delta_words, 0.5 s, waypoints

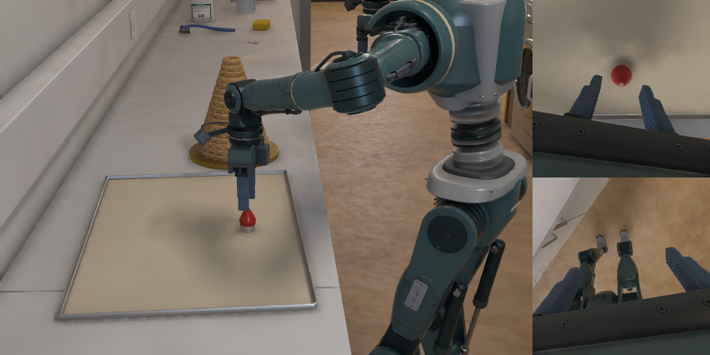R 266 468 1969, 0 100 0, 57 0 82, 110. L -48 616 1439, 0 100 0, 18 0 98, 50. Base. Camera 689, -1 37 93, 100 1 0

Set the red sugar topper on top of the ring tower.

R right 0 L left 1 down 40 away 1 tipaway 0 B500500500
